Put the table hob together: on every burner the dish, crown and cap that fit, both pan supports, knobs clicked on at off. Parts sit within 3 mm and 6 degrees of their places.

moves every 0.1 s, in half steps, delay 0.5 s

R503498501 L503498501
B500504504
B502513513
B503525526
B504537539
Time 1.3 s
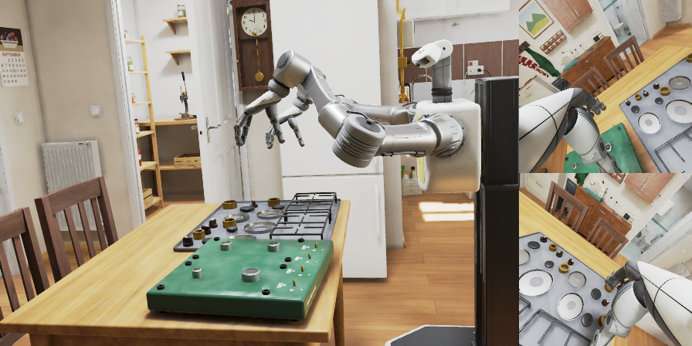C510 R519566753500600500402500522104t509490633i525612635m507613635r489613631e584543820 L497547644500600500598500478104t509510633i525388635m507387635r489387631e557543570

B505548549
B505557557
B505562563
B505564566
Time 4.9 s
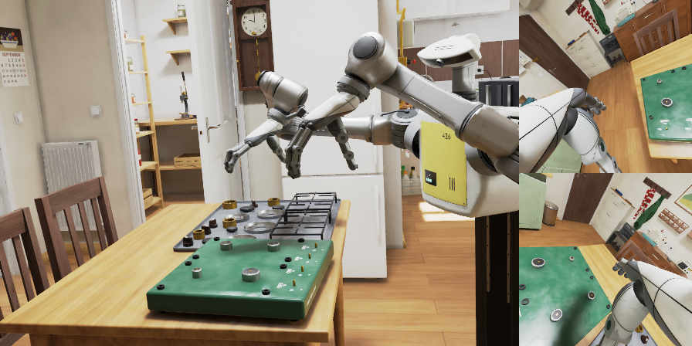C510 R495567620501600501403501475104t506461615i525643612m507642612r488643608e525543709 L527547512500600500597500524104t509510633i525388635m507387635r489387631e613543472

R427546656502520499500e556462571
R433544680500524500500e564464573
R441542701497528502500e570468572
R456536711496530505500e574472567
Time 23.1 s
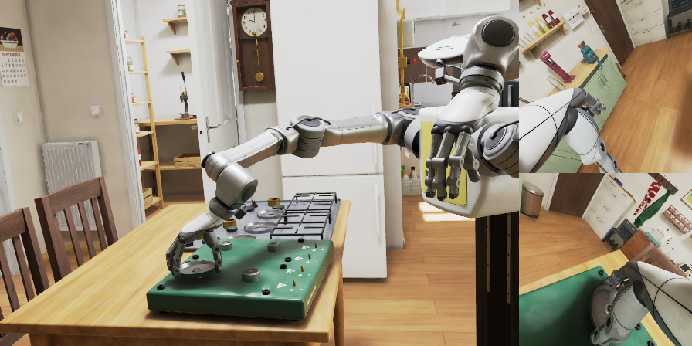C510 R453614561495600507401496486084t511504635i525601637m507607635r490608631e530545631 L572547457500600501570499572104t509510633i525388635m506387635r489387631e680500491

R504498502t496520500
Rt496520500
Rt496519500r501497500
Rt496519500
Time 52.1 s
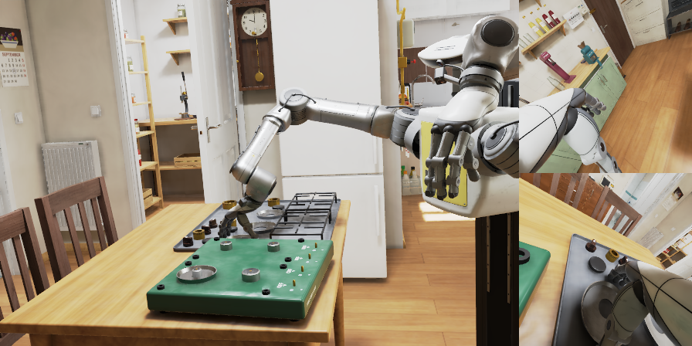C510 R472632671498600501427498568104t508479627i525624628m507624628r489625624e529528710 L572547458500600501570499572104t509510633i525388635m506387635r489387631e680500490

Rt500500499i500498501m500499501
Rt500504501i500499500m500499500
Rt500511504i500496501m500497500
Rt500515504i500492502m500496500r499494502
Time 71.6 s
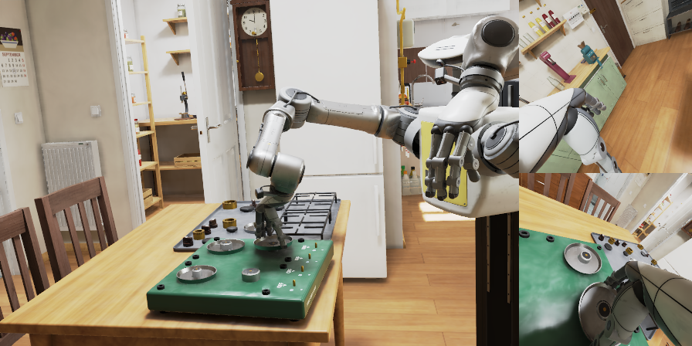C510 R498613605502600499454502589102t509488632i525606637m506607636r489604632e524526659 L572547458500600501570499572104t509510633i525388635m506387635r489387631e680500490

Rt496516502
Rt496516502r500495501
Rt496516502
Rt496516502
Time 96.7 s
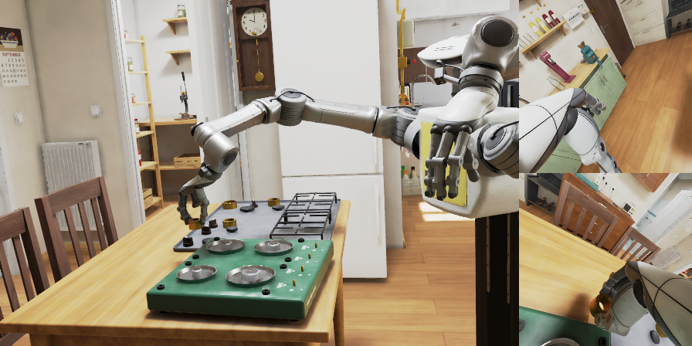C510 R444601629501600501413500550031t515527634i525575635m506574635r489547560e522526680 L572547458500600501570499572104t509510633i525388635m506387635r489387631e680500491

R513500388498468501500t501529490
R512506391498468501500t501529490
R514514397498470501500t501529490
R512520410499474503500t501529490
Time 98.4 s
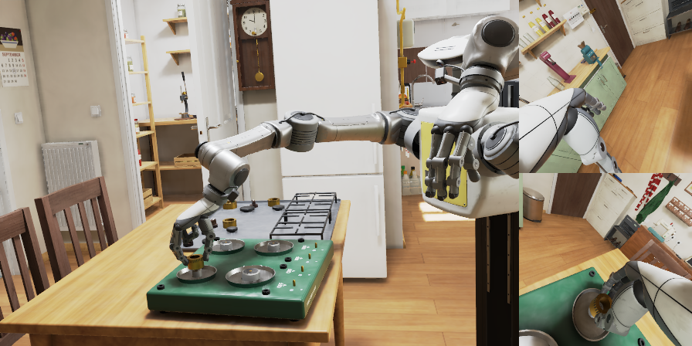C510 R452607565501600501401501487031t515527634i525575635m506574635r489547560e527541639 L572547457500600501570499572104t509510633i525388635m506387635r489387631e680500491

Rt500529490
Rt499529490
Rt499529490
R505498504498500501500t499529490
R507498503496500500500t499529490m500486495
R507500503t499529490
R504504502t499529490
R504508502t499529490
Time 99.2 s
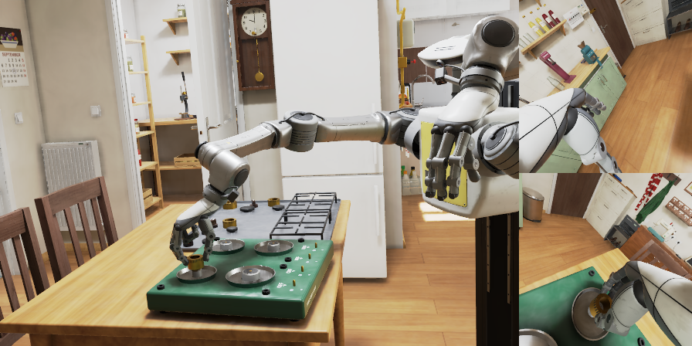C510 R451607566501600501401501487031t515527634i525575635m506574635r489547560e526541640 L572547457500600501570499572104t509510633i525388635m506387635r489387631e680500491

R504510502t499529490
R504510502t499529490
R504510502t499529490
R504510502t499528490
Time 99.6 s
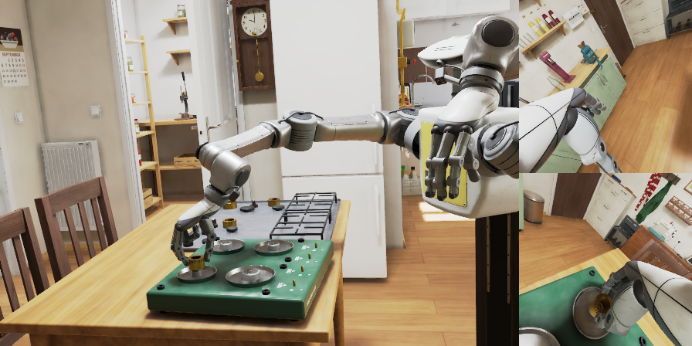C510 R452608566501600499401501487031t515527634i525575635m507574635r489547560e526541641 L572547458500600501570499572104t509510633i525388635m506387635r489387631e680500491

R504508502t499528490
R504508502t499528490
R504508502t499528491
Rt499528491
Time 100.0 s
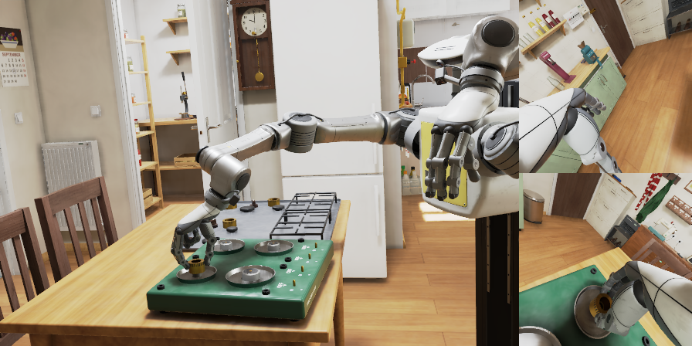C510 R452611566501600499401501487031t515527634i525575635m507574635r489547560e526543641 L572547457500600501570499572104t509510633i525388635m506387635r489387631e680500491

Rt498528491
Rt498528491
Rt498528491
Rt498519495i499490498m500490497
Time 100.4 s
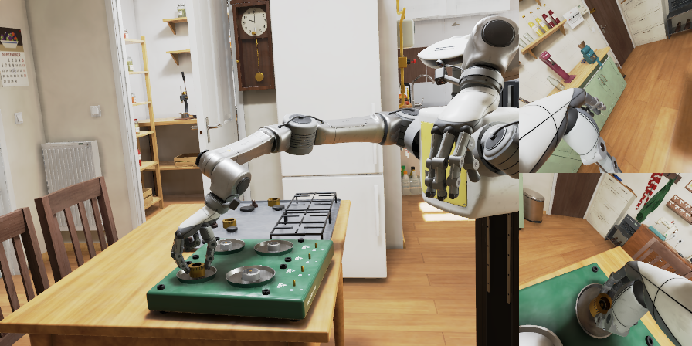C510 R452613566501600499401501487031t515527634i525575635m507574635r489547560e526544641 L572547457500600501570499572104t509510633i525388635m506387635r489387631e680500491

Rt500505499i500498499m500498499
R504498502t500499500i500501500m500501500
hold
Ri500501500
R504496502t500499500m500501500
R504492502t499497500i500503500m500504500
R504480507t499492500i499508500m500508500r500498504
R504470518498504501500t498490500i500511500m500510500r500499505
R505462539498508501500t498490500i500511500m500510500r500499506
R508460563500512500500t498490500i500511500m500510500r500499506
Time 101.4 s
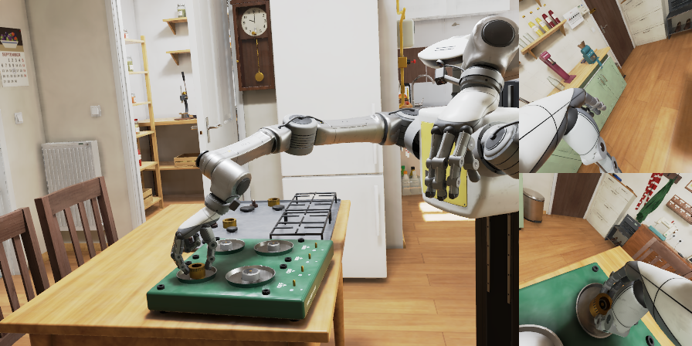C510 R452613566501600499401501487036t514525634i526577635m507577635r489547560e526544641 L572547457500600501570499572104t509510633i525388635m506387635r489387631e680500491

R510464585502516499500i500507500r500499505
R511470601502518499500i500502500r500499504
R511478609502520499500
R511482609501522497500
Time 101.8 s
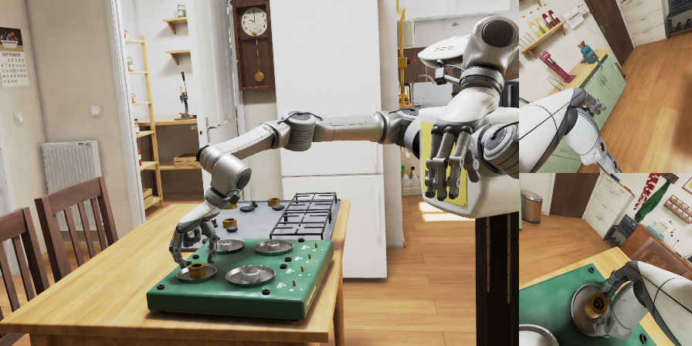C510 R452609568500600498401500489054t513516634i525587635m507586635r489545564e525541643 L572547457500600501570499572104t509510633i525388635m506387635r489387631e680500491

R511486609501522497500
R512490610502522499500
R511492609502520499500e508478570
R512496610502520499500e512480568
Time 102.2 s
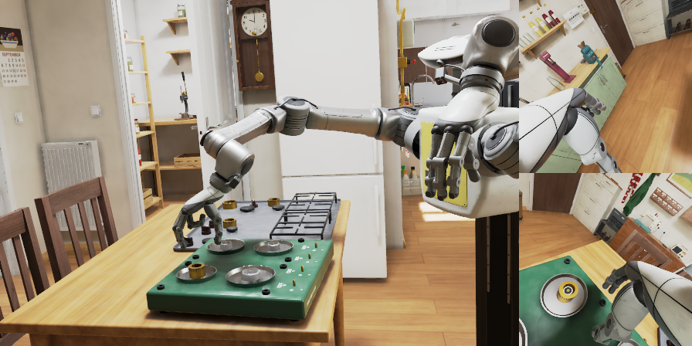C510 R454602590499600499400499503070t512508634i525594635m507594635r489544571e522529664 L572547458500600501570499572104t509510633i525388635m506387635r489387631e680500491

R512496610502522499500
R510500611502522499500
R509500610501522497500
R511504609501522497500
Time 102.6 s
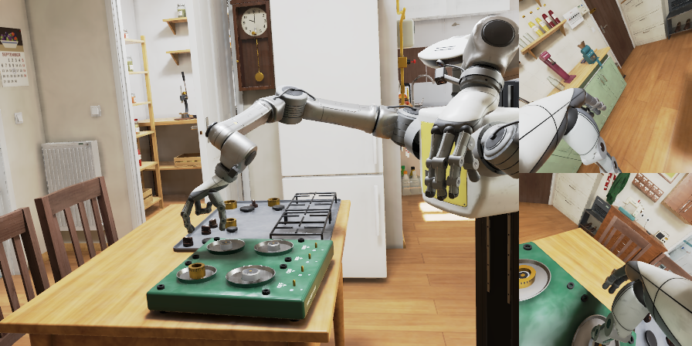C510 R455600613499600499402500518070t512508634i525594635m507594635r489544571e523523681 L572547458500600501570499572104t509510633i525388635m506387635r489387631e680500490

R513504608502522499500
R511504609502520499500
R511506609502520499500
R513508608502522499500
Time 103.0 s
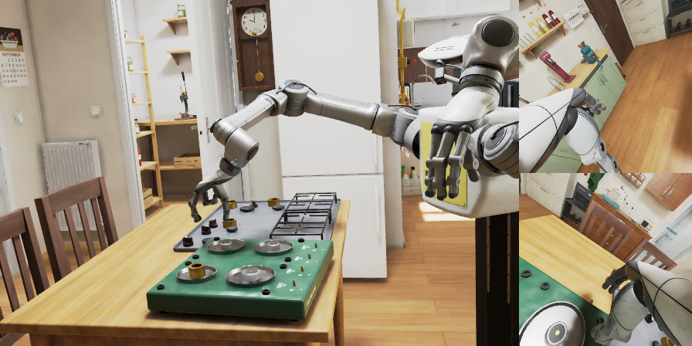C510 R457600636499600499406500533070t512508634i525594635m507594635r489544571e527519698 L572547458500600501570499572104t509510633i525388635m506387635r489387631e680500490

R511510606502522499500
R510512604502520499500e523504545
R511514606502520499500
R510514604502520499500
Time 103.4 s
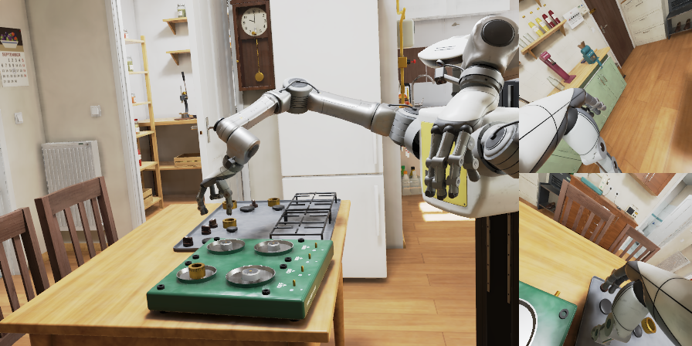C510 R458601656500600499411500545070t512508634i525594635m507594635r489544571e531519709 L572547458500600501570499572104t509510633i525388635m506387635r489387631e680500490

R511518606502522499500
R512520603501520502500
R511526601501520502500
R510532600500520500500
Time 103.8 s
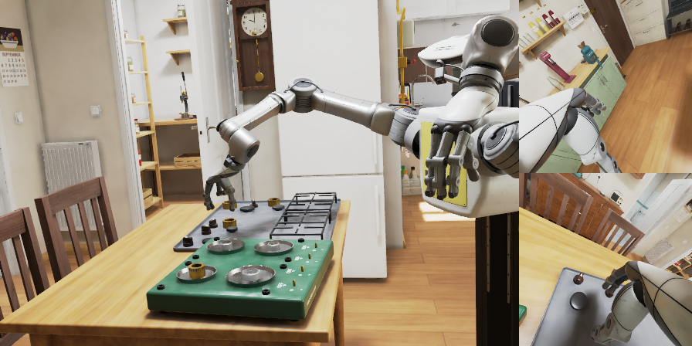C510 R460604682500600499420500560070t512508634i525594635m507594635r489544571e539519724 L572547458500600501570499572104t509510633i525388635m506387635r489387631e680500490

R509538591502518499500
R509540575503514501500e502520511
R508540547501510502500e496514500
R504534526500506500500e490516495
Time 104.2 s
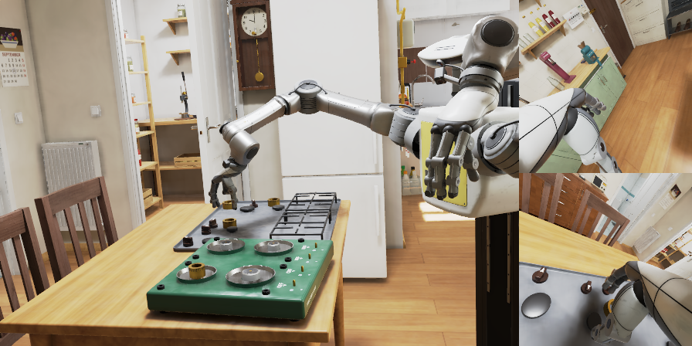C510 R461608702500600499429500570070t512508634i525594635m507594635r489544571e543521732 L572547458500600501570499572104t509510633i525388635m506387635r489387631e680500490

R504524510
R504514502
R503504498501500502500
hold
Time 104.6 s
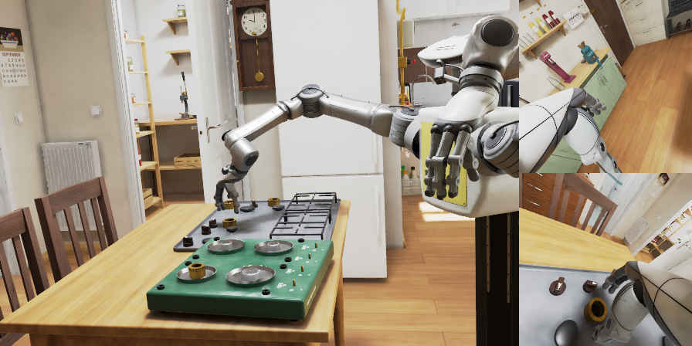C510 R462617720500600500438500578070t512508634i525594635m507594635r489544571e547525738 L572547458500600501570499572104t509510633i525388635m506387635r489387631e680500490

hold
hold
hold
hold
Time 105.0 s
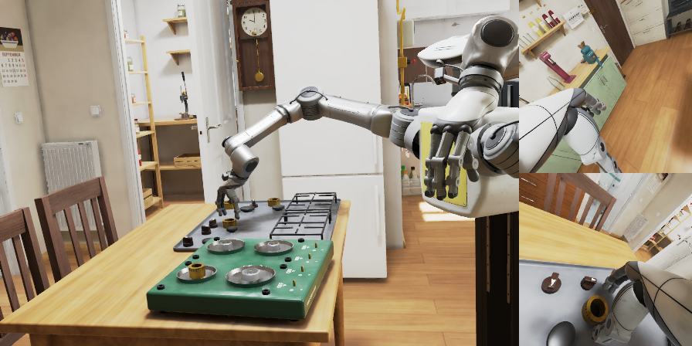C510 R463622723500600500439500579070t512508634i525594635m507594635r489544571e546528738 L572547458500600501570499572104t509510633i525388635m506387635r489387631e680500490

R502496496
hold
R501498497
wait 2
R503510498t500503500i500497500m500498500
R503522498t501506500i500493500m500494500
R502526499t501509500i500491500m500491500
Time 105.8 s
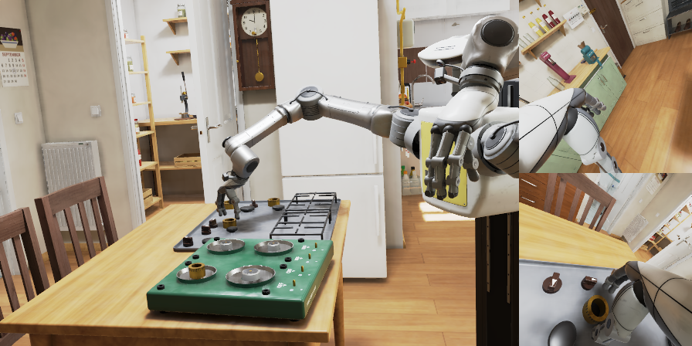C510 R462622722500600500439500579070t512508634i525594635m507594635r489544571e546528738 L572547458500600501570499572104t509510633i525388635m506387635r489387631e680500490

R502520499t502510500i500490500m500490500
R502510499t502511500i500490500m500490500
Rt502510500i500489500m500489500
Rt500501500i500501500m500498500
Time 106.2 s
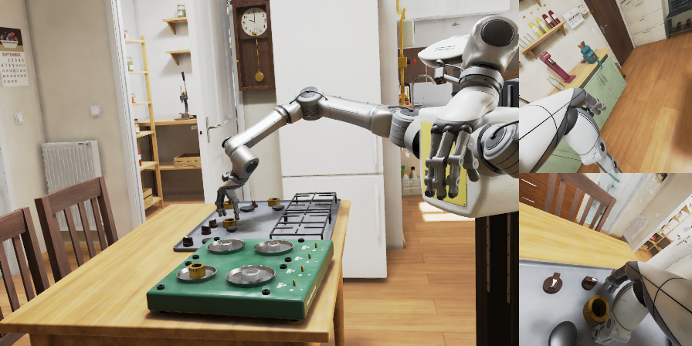C510 R462624722500600500439500579067t512509634i525592635m507593635r489544571e545529737 L572547458500600501570499572104t509510633i525388635m506387635r489387631e680500490

Rt500509498i499496499m500496498r500500499
R503500498t502522495i499491498m500491496r500500497
Rt503531492i498485497m499486495
Rt502529492r500500497
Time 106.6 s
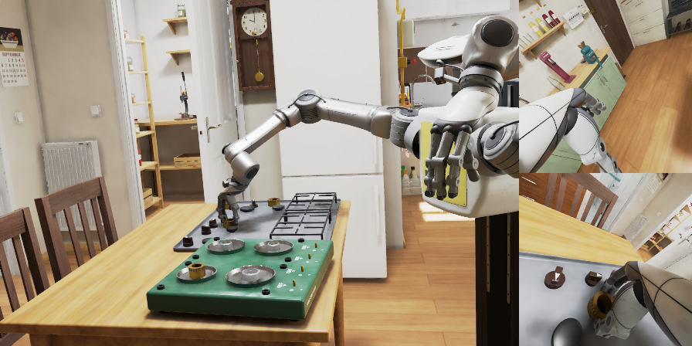C510 R462628722500600500439500579046t514520634i526582635m507582635r489544571e544530737 L572547458500600501570499572104t509510633i525388635m506387635r489387631e680500490

R502496499t503531491i498483496m500484495r500500497
R502492499t502530491r500500497
R502486499t502530491r500501497
R503476498t502530491r500501497
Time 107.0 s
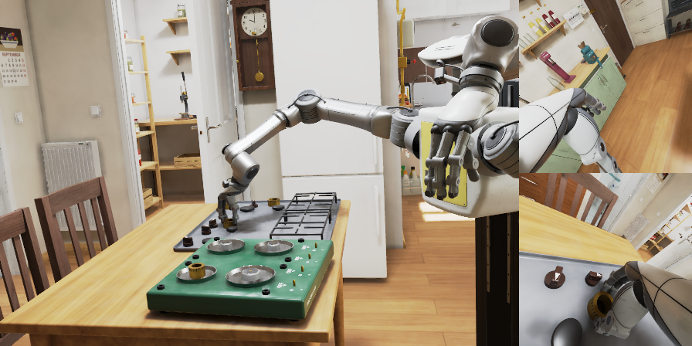C510 R462628722500600500439500579042t514521634i526580635m507580635r489544569e544530737 L572547458500600501570499572104t509510633i525388635m506387635r489387631e680500490

R503472498t502530491r500501497
R502476499t502530491r500501497
R502482499t502530491
Rt502530491r500501499
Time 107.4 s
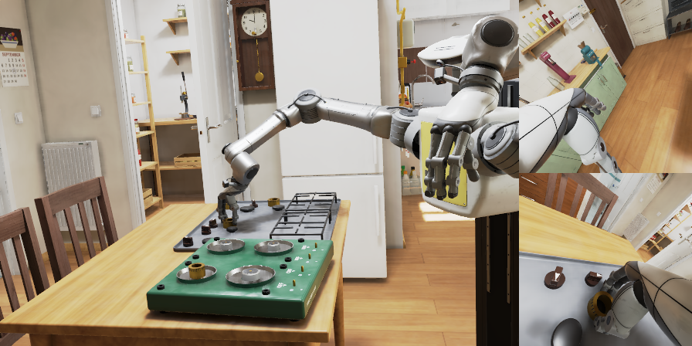C510 R462627722500600500439500579041t514522634i526580635m507580635r489544565e544530737 L572547458500600501570499572104t509510633i525388635m506387635r489387631e680500490

Rt502530491r500501499
Rt502530491
Rt502530491
R503494498t502530491
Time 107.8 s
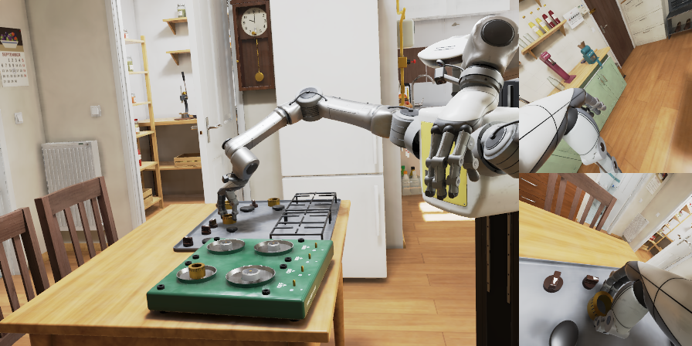C510 R462623722500600500439500579041t514522634i526580635m507580635r489545561e545528737 L572547458500600501570499572104t509510633i525388635m506387635r489387631e680500490

R503484493t502530491
R506470487t502530491
R512460467500496500500t502530491
R518454446500494500500t502530491
R525454426500494500500t502530491
R530456411500494500500t502530491
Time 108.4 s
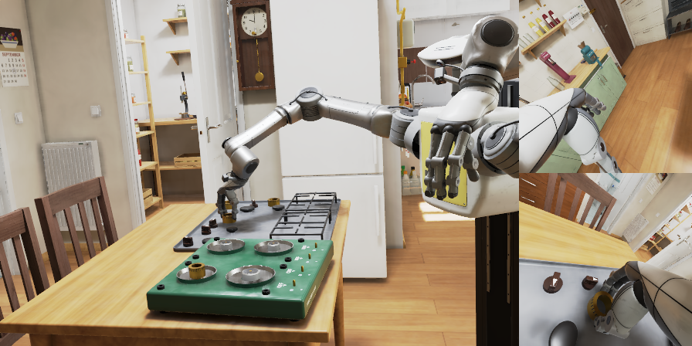C510 R462622722500600500439500579041t514522634i526580635m507580635r489546560e546528738 L572547458500600501570499572104t509510633i525388635m506387635r489387631e680500490

R532462400500492500500t502530491e479478466
R533466397500492500500t502530491e477478463
R533468397499492498500t502530491e475480459
R535472396499490498500t502530491e473484456
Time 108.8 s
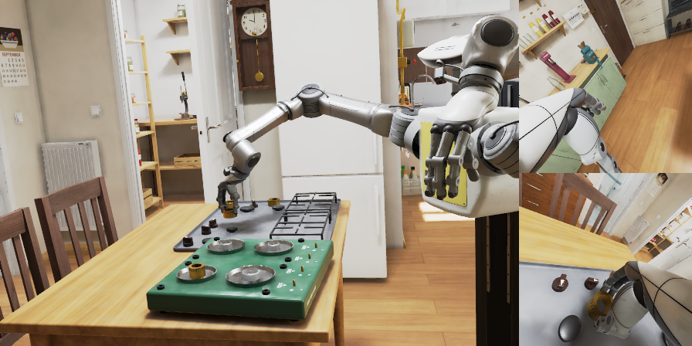C510 R464616716500600500437500578041t514522634i526580635m507580635r489546560e547525738 L572547458500600501570499572104t509510633i525388635m506387635r489387631e680500490

R535476396499490498500t502530491e469486451
R535478396500492500500t502530491e469488446
R535478396500492500500t502530491e468488440
R535480396499490498500t502530491e468490437
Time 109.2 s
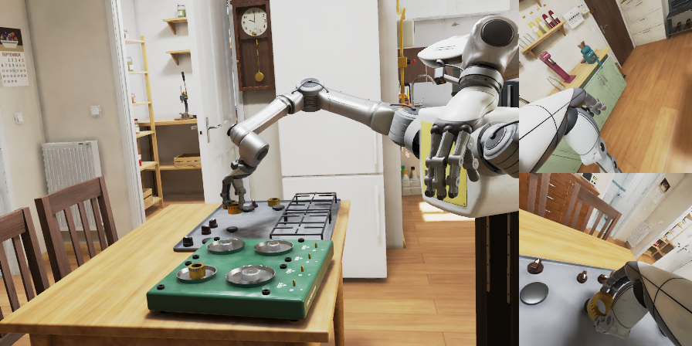C510 R471608696499600500433499575041t514522634i526580635m507580635r489546560e545519733 L572547458500600501570499572104t509510633i525388635m506387635r489387631e680500490

R533482397499490498500t502530491e468490433
R535486396500492500500t502530491e469490427
R535488396500492500500t502530491
R535490396498490501500t502530491
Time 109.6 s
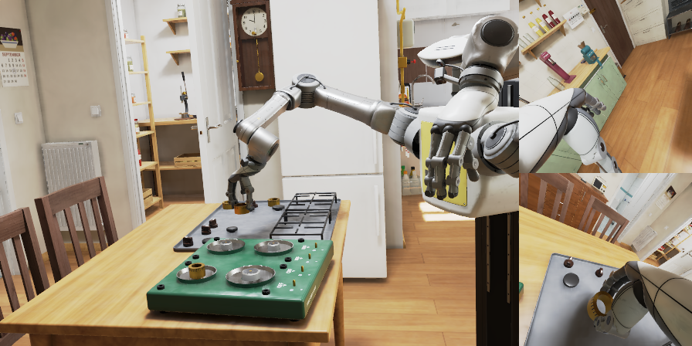C510 R479603672499600500428500570041t514522634i526580635m507580635r489546560e538515720 L572547458500600501570499572104t509510633i525388635m506387635r489387631e680500490

R533490397498490501500t502530491
R535494396499492498500t502530491m499485496
R535498396499492498500t502530491
R533504397500490500500t502530491
